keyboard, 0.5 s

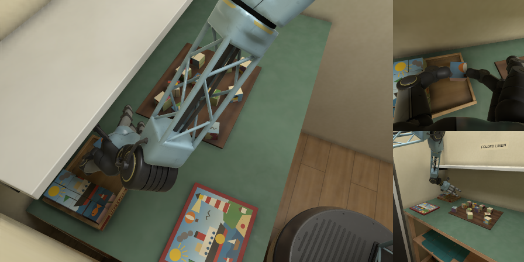R -237 637 364, -56 62 54, 66 -6 75, 32, tips 0 -29 158, 30 110 168, 0 26 160, -30 110 168. Camera 738, 1 84 54, 100 -1 0

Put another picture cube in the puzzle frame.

> a65 s31 q14 x15
